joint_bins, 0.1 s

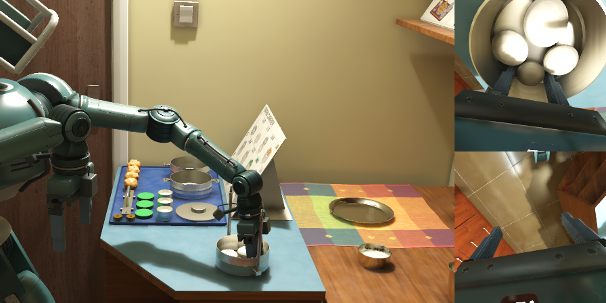R joints 121 68 -101 128 -70 96 -120, 332 -259 275, 1 1 -100, 0 100 1, 110. L joints 82 23 -107 52 93 -61 22, 632 205 22, 17 -2 -99, 15 99 0, 53. Torso joints 378. Base. Camera 786 -1288 797, -15 94 -31, 98 18 5

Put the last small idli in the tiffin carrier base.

128 128 128 128 128 128 128 255 128 128 128 128 128 128 128 144 128 128 128 128
